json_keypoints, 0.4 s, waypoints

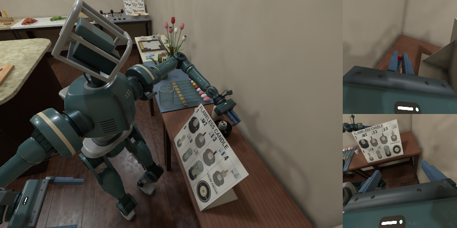R 288 -298 336, 56 68 -47, 78 -63 2, 110. L 510 417 211, 89 -30 -33, -35 -93 -9, 13. Base. Camera 591 -271 817, -44 59 -68, 80 60 1
{"right": {"points": [221.0, -379.8, 392.6, 237.5, -257.4, 334.5, 338.7, -339.0, 336.8]}, "left": {"points": [403.2, 452.6, 250.7, 504.8, 401.4, 209.3, 516.1, 431.8, 212.2]}, "base": [0.0, 0.0, 0.000]}

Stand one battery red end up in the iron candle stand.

{"right": {"points": [221.4, -379.8, 392.5, 237.9, -257.5, 334.3, 339.1, -339.1, 336.6]}, "left": {"points": [333.2, 459.6, 189.8, 453.0, 459.0, 176.9, 451.6, 478.9, 178.9]}, "base": [0.1, 0.0, 0.000]}
